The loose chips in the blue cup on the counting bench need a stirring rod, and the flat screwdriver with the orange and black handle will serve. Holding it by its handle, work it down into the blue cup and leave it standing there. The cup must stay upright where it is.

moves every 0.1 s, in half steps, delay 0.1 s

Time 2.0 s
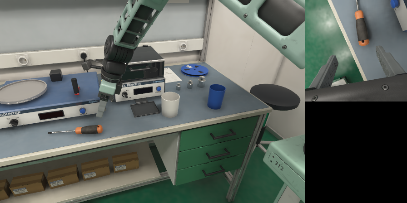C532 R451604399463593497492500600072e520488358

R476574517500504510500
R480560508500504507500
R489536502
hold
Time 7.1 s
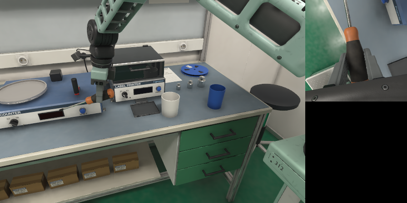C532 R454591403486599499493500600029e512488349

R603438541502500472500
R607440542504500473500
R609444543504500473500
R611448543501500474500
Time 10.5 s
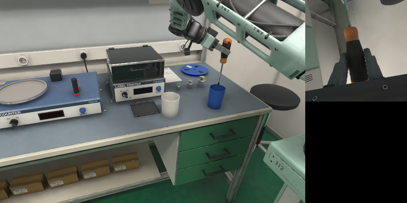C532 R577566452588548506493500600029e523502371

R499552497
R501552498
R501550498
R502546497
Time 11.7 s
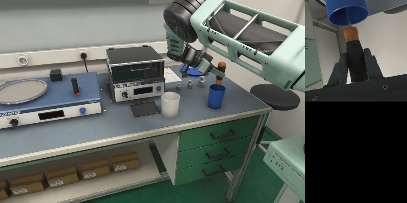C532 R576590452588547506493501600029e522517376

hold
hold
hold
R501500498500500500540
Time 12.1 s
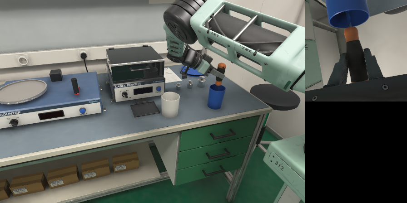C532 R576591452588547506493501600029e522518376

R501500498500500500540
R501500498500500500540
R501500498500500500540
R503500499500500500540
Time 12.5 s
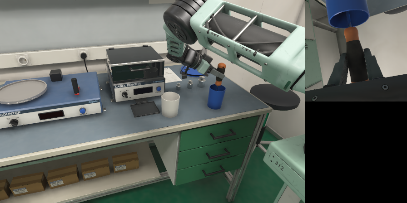C532 R576591452588547506493501600029e522518376

R503498499502500501522
hold
R491492496
R476484496
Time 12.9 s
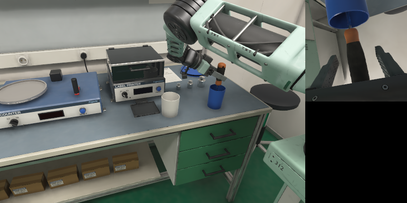C532 R576592452588547506493500600069e522518376

R459474496
R447466495
R434456494
R424448491
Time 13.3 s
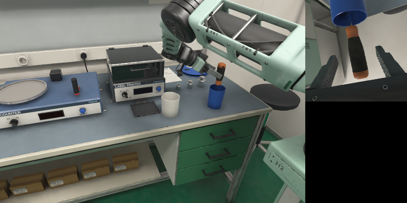C532 R569588451588547506493500600071e520517374

R421442492
R425440492
R434444494
R448452494
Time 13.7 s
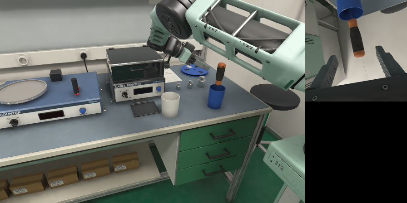C532 R554577450588548506492500600071e517513370

R466468496
R485482497
hold
hold
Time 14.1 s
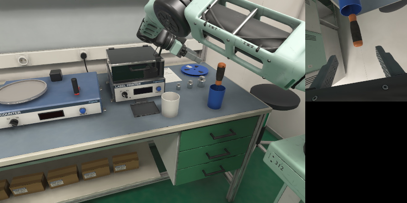C532 R546571450588548506493501600071e516512369

hold
hold
hold
hold
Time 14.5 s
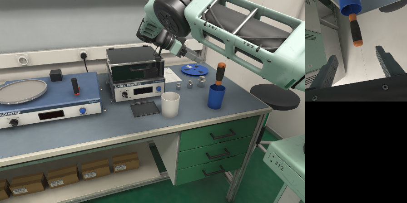C532 R546571450588547506493501600071e516512369

hold
hold
hold
hold
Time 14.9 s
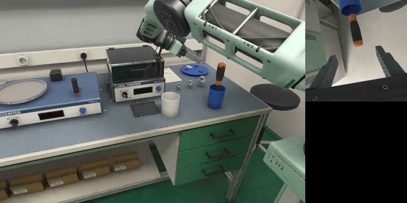C532 R546571450588547506493500600071e516512369

hold
hold
hold
hold
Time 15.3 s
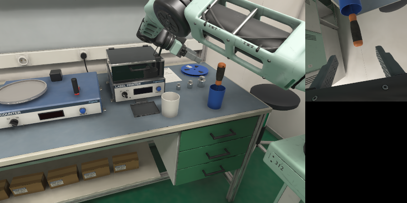C532 R546571450588547506493500600071e516512369

hold
hold
hold
hold
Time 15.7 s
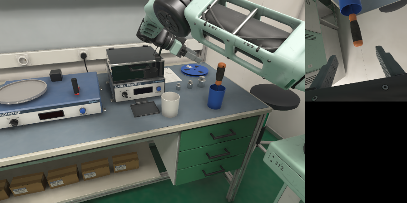C532 R546571450588547506493500600071e516512369

done
